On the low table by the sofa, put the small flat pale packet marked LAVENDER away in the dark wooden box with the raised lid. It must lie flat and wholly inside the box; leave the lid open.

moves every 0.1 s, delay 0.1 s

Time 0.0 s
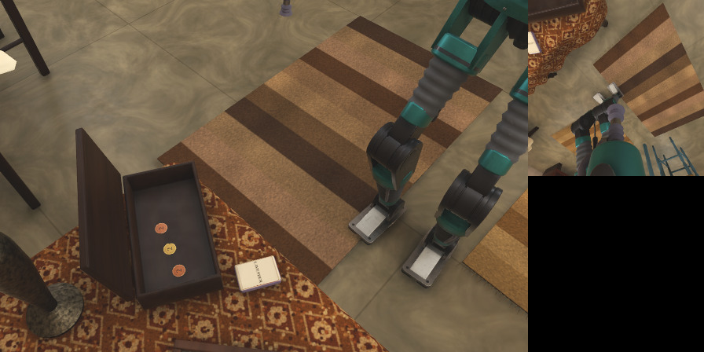C554 R509619432497600494464505593040e525553500

hold
R499501494499502500500
R498502484498506501500
R497504475498508501500e476503482
R496504469498509500500e475510477
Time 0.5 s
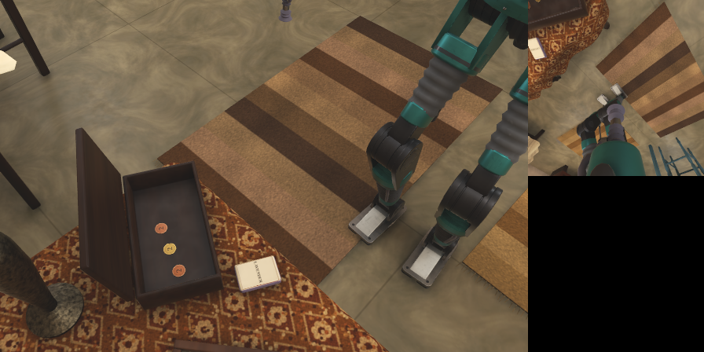C554 R508620426496600492471506595040e519554496

R495504465497510500500e488528476
R494505459496512501500
R494505452496513501500
R494505450495514501500
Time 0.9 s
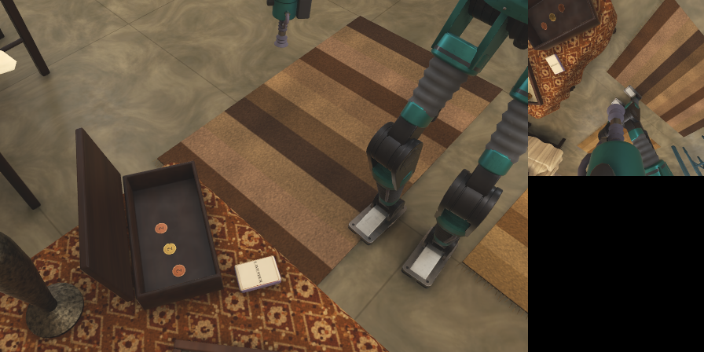C554 R505623408494599489488511599040e517572482

R494505450495515501500
R494505451495516501500
R494505451494516500500
R494505451494517500500
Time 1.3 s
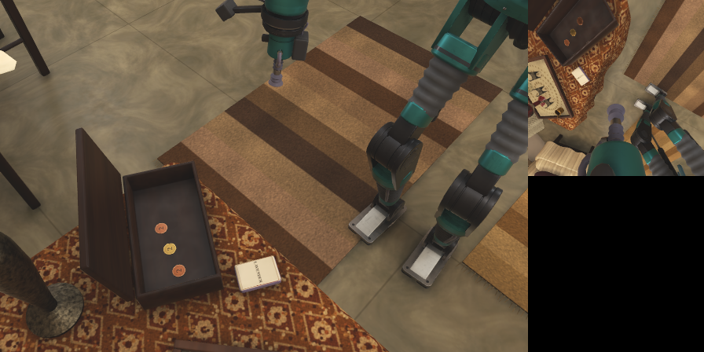C554 R503625385490598483512518598040e519587462

R494506451494517500500
R494507452493516500500
R494507452493515500500
R494508452494515499500e499502459
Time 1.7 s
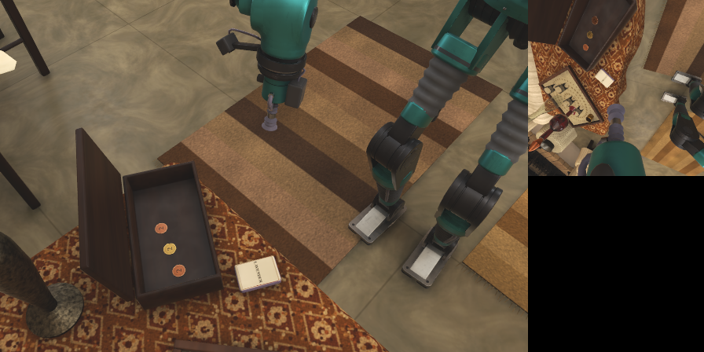C554 R500628363486596477536527589040e522594442

R494510453494514499500e490493462
R494511457494512499500e490490466
R494510462495511499500e492490469
R495508472495510499500e494491478
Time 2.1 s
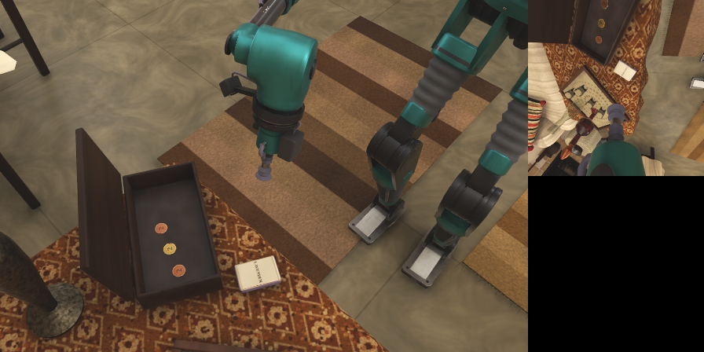C554 R498632344483595473553532579040e518590426

R497507483495509500500e496494488
R498504493497505500500e498497496
hold
hold
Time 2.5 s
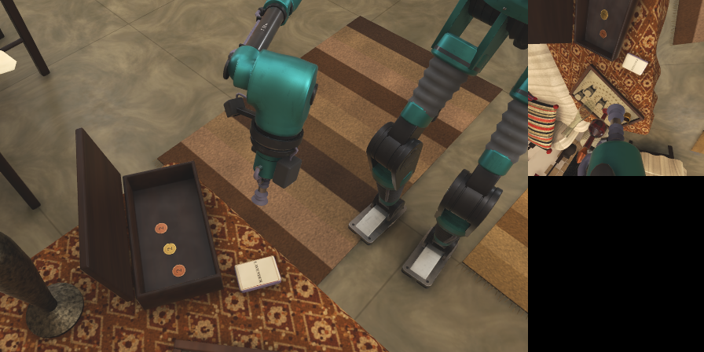C554 R497634339481594470559535573040e517589422

hold
R500500500
hold
R501502500
R501508501e500507500
R501515502501500499500e499515501
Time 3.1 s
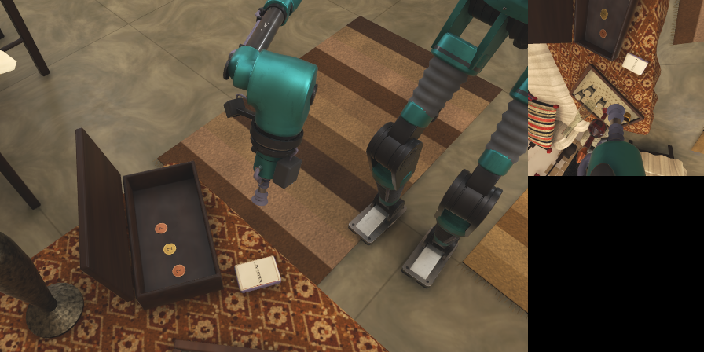C554 R497636339481594470559535573040e517590423

R501519502e498521501
R500522500e499523500
R499524500e500523500
R500521499e499522500
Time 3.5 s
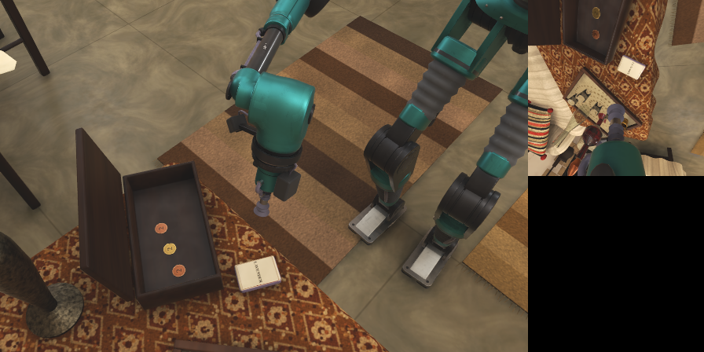C554 R498646340482594471559534573040e517600423

R500519499e498522500
R500520500e499522500
R500520500e500521500
R499518500e499520500
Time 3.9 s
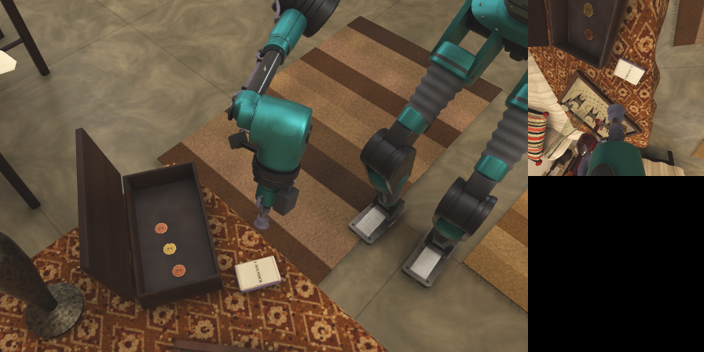C554 R498655339482594471559534573040e516610423

R499518500e499520500
R500519500e500520500
R500518499e500520500
R500519499e499520500
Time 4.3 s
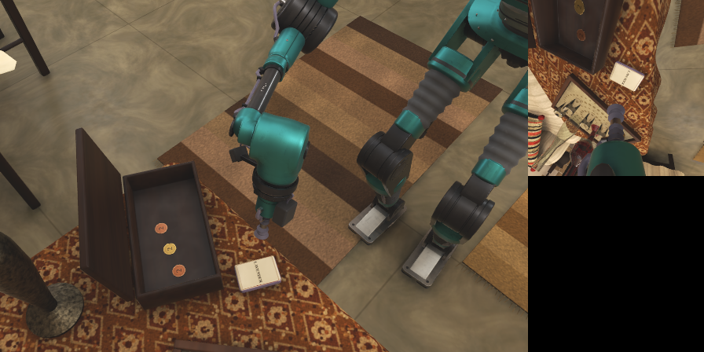C554 R498662339482594471559534573040e516616423

R500520500e499521500
R499520500e500521501
R499519500e500521500
R500518499e500521500
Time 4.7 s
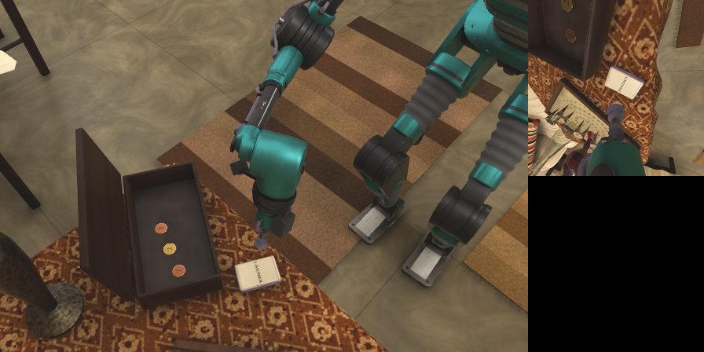C554 R497672339482594471559534573040e516628423

R500515499499500501500e498521501
R499509499e498517501
Re499509500
hold
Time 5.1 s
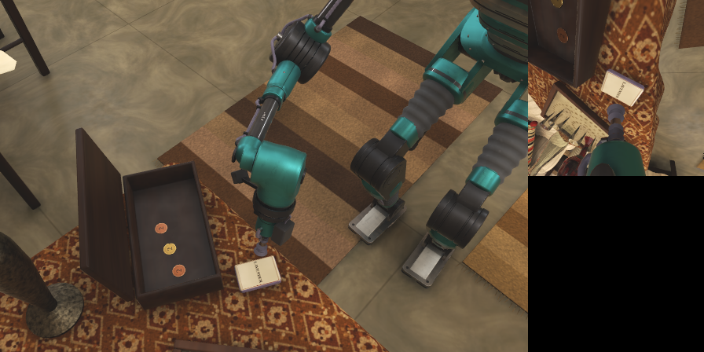C554 R497676339481593470559535573040e515635423

hold
hold
hold
R499509497503500498460e497495491
R497519494507500495500e493491482
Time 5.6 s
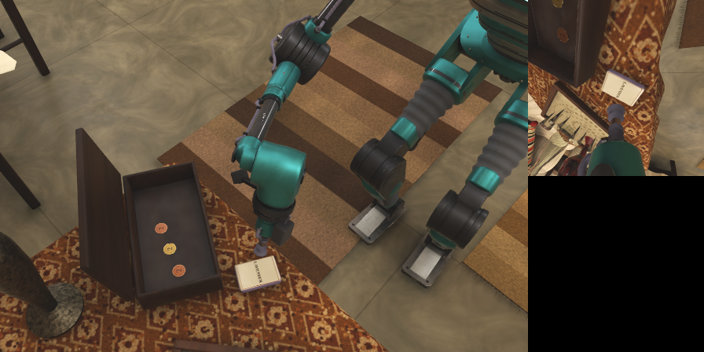C554 R497677339481594471559534573040e515634421

R497524494509500494500e493490476
R498525495510500494500e495489475
R499522497509500494500e496489476
R499518499508500495500e497490480
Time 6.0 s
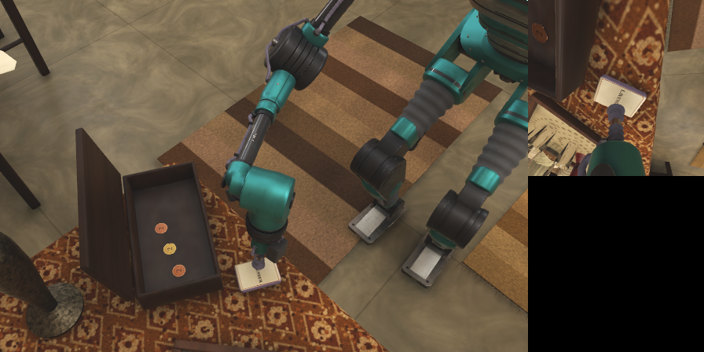C554 R496687336490598484562518577000e512629411

R499513500
R500509500501500499500
hold
hold
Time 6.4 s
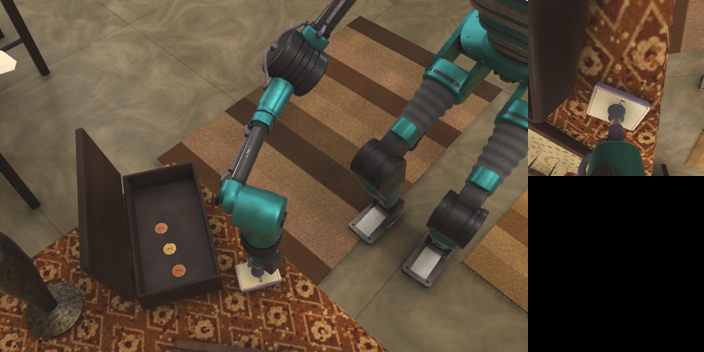C554 R496692336494599490562512578000e512628407

R500492501
R499478502498500501500
R495462505495500503500
R490454509493500505500
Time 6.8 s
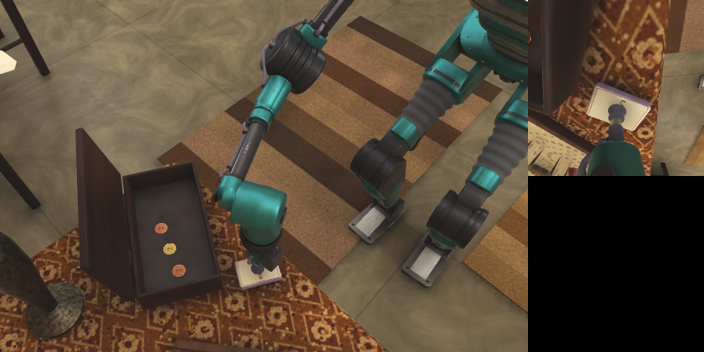C554 R495685336492599488562514577000e509627412

R482455515493500507500
R475461522493500508500
R468472529495500508500
R462484533497501508500
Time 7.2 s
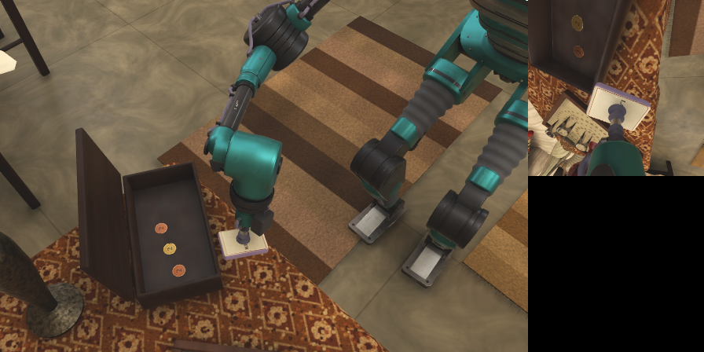C554 R486666345481596477559530575000e501623427

R460495535500501507500
R459502536502500505500
R459507535504500503500
R460511535505501501500
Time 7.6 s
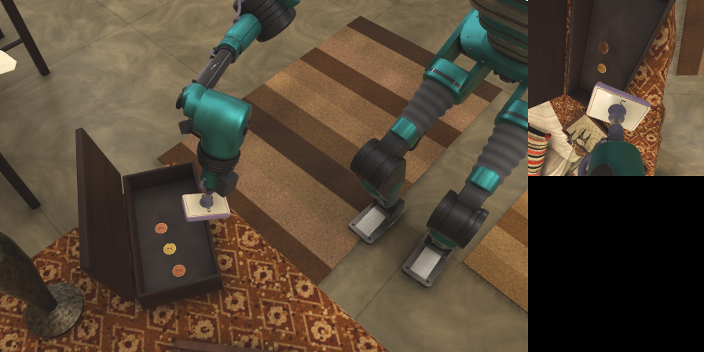C554 R468665360473594478557534575000e498618439

R463513534505501500500
R466513531504500500500
R474510523504500499500
R484507514
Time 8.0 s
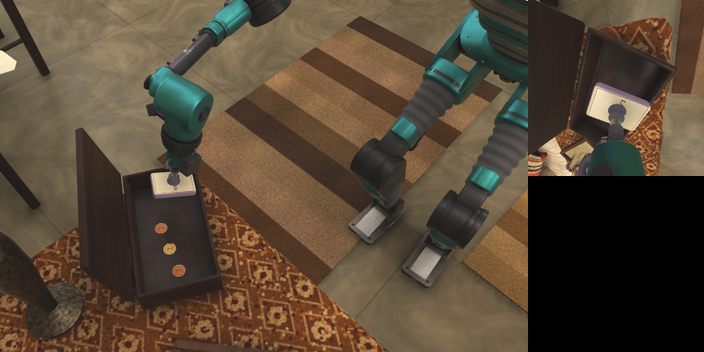C554 R452670374473595485558528577000e496616443

R493504506501500500500
R498501502501500500500
hold
hold
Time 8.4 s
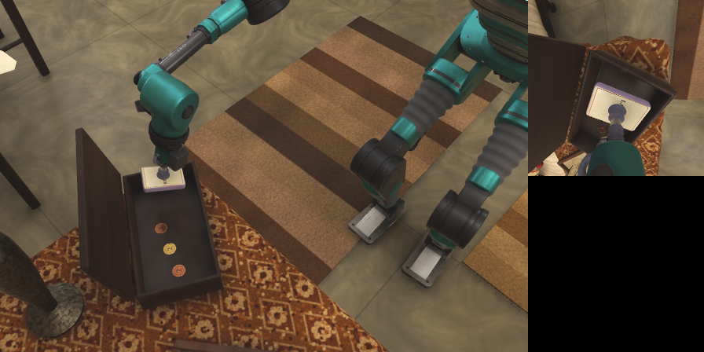C554 R449671377474596487558526577000e496615443

R499511499501500497500
R498522498503500494500
R498528498504500492500
R499529499504500491500
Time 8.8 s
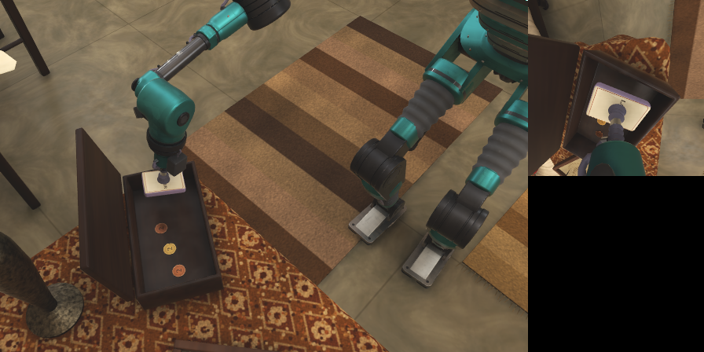C554 R448678376480598490559520578000e497617435

R499525499504500492500
R500521499504500494500
R501515500502500496500
R500510500
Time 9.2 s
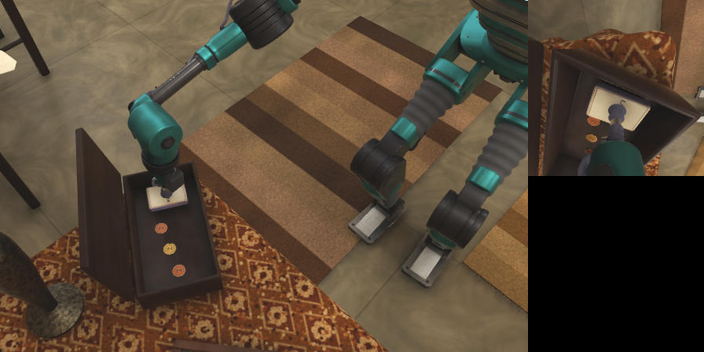C554 R448689376492600496561508579000e497618425

hold
R500503500
hold
hold
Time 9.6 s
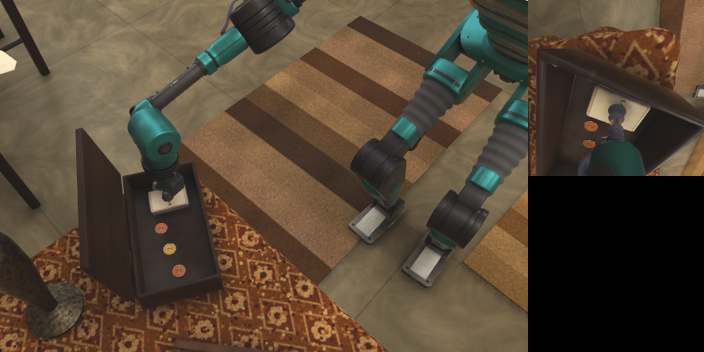C554 R448690376493600495561508579000e498618424

R500502500501500501530
hold
hold
hold
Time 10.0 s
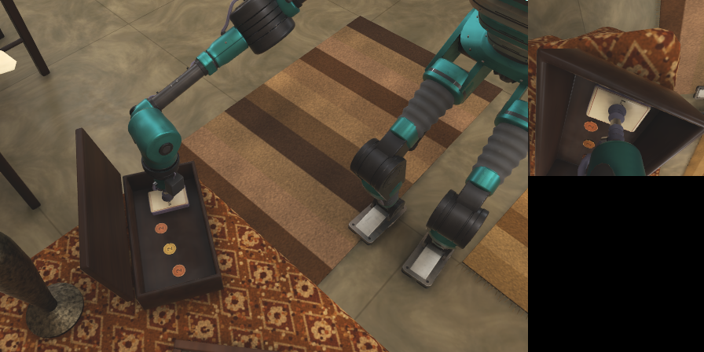C554 R448690376492600496561508579040e498618424

hold
hold
R501499500
R501492500
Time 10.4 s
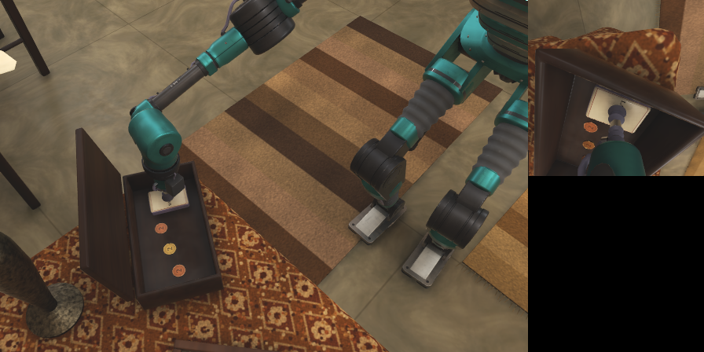C554 R448690376492600496561508579040e498618424

R500482500499500502500
R502469502497500505500
R507460504497500506500
R511456505496500507500
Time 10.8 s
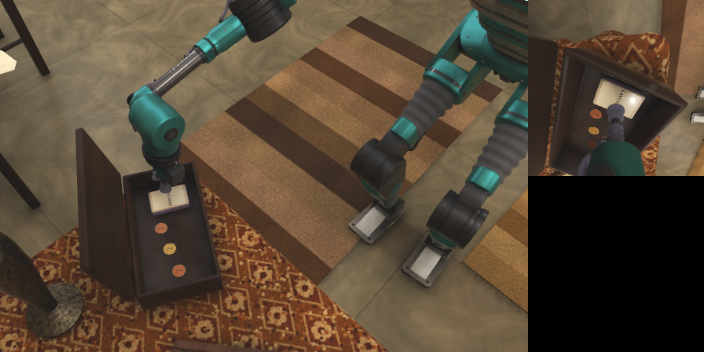C554 R450677377486599493560514579040e496616436

R514456507496500507500
R515460508496500507500
R515466507496500507500
R512475506496500507500
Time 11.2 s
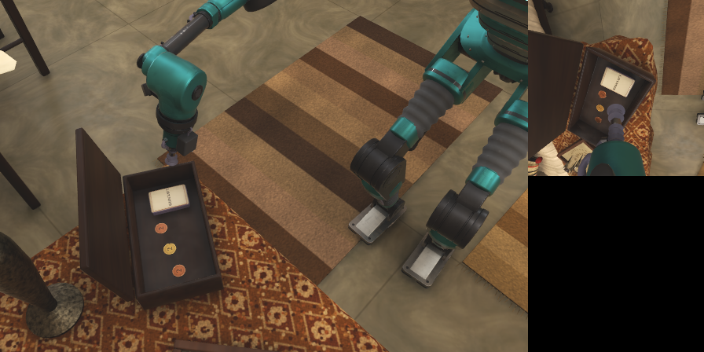C554 R456660380474596487558526577040e495611451

R507485504497500505500
R503493502499500502500
hold
R500500500500500500500
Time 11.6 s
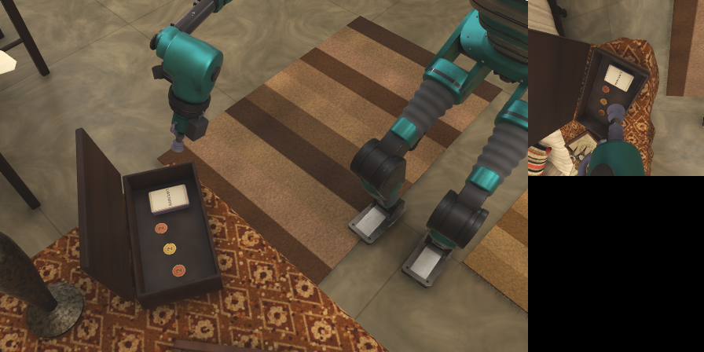C554 R458655381469594485556531577040e495609455

hold
hold
hold
hold
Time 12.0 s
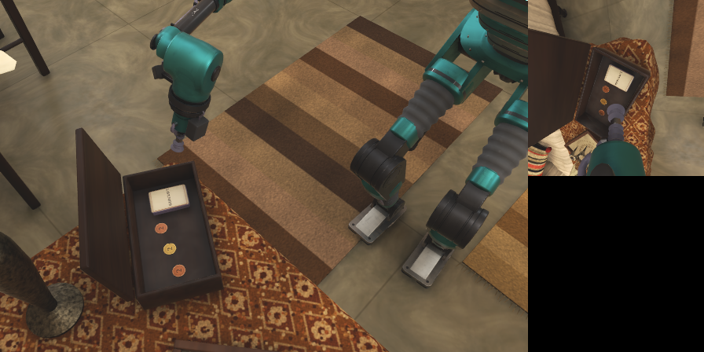C554 R458655381469594484556531577040e495609455

hold
hold
hold
hold
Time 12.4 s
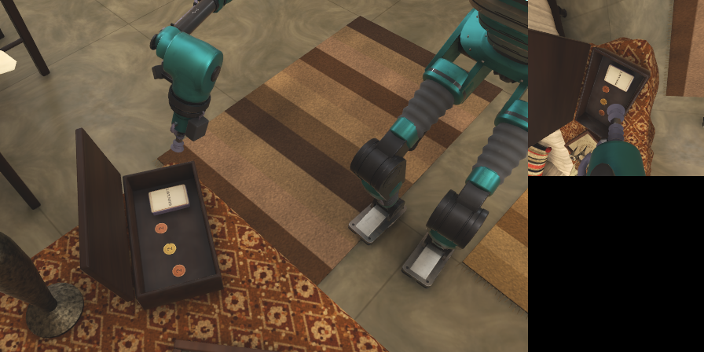C554 R458655381469594484556531577040e495609455

done
